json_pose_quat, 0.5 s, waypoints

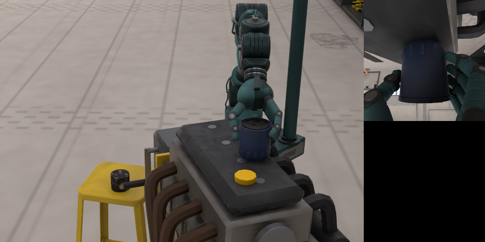R 620 550 1187, 52 48 -71, -68 73 0, 75, tips 0 -48 145, 35 41 146, 12 46 147, -12 45 146, -35 39 146. Camera 1616 1356 1803, -62 -67 -41, -73 68 0
{"arm": {"position": [0.620, 0.550, 1.187], "rotation": [0.357, -0.336, 0.860, 0.140], "gripper": 0.075, "thumb": [0.000, -0.048, 0.145], "index": [0.035, 0.041, 0.146], "middle": [0.012, 0.046, 0.147], "ring": [-0.012, 0.045, 0.146], "little": [-0.035, 0.039, 0.146]}}

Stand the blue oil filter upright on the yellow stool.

{"arm": {"position": [0.620, 0.550, 1.237], "gripper": 0.060, "thumb": [0.000, -0.021, 0.141], "index": [0.035, 0.027, 0.145], "middle": [0.012, 0.029, 0.146], "ring": [-0.012, 0.028, 0.145], "little": [-0.035, 0.028, 0.146]}}
